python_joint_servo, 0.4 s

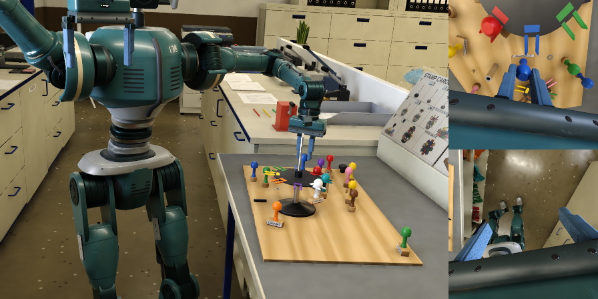R joints -21 135 47 97 -46 99 -143, 388 -269 480, 0 0 -100, 0 -100 0, 110. L joints 109 101 -119 120 81 -83 -40, 297 450 144, 0 0 -100, -88 -48 0, 23. Torso joints 481. Base. Camera 1334 -678 621, -75 58 -30, 60 80 5
right.servo_j([-0.372, 2.361, 0.829, 1.685, -0.803, 1.732, -2.487])
right.gripper.move(0.110)
left.servo_j([1.904, 1.763, -2.084, 2.102, 1.419, -1.446, -0.701])
left.gripper.move(0.023)
torso.move(0.481)
base.move(0.000, 0.000, 0.000)

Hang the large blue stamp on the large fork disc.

left.servo_j([1.889, 1.782, -2.086, 2.150, 1.408, -1.437, -0.664])
left.gripper.move(0.000)
